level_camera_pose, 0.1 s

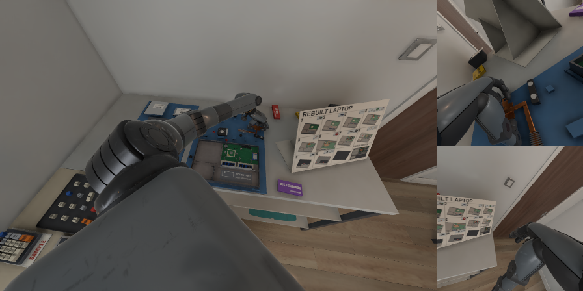R 555 232 109, 0 100 0, 74 0 68, 96, tips 17 -13 122, 29 106 123, 6 107 125, -18 107 121. L 230 657 587, 2 100 0, -100 1 4, 25, tips 17 -17 107, 26 -74 109, 6 -43 75, -13 -40 67. Base. Head 48 55. Camera 662, 0 82 58, 100 0 0
R639558277500600500574500568096t500500500i500500500m500500500r500500500 L557664397502600500400501504025t500500500i500500500m500500500r500500500 B500500500 E500500

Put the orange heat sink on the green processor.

L557665397502600500400502504018t500495500i499505500
